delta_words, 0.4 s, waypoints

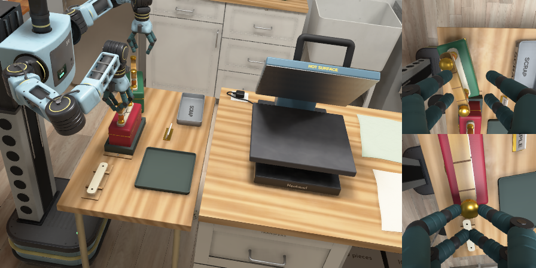R -226 881 1259, 0 100 0, 96 0 -27, 19, tips 19 -17 130, 19 18 131, -19 6 127, -19 -6 127. L -182 836 1638, 0 100 0, 99 0 -13, 44, tips 19 30 131, 19 -30 131, -19 -30 131, -19 30 131. Base. Camera 1090, 5 61 79, 100 -9 0

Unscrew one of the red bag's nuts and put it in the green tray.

R right 16 up 2 away 4 ccw 58 close 15t500514495i501477489m500491496r500509496 L up 1 away 1 tipaway 0 close 1t500500500i500500500m500500500r500501500 B500500500
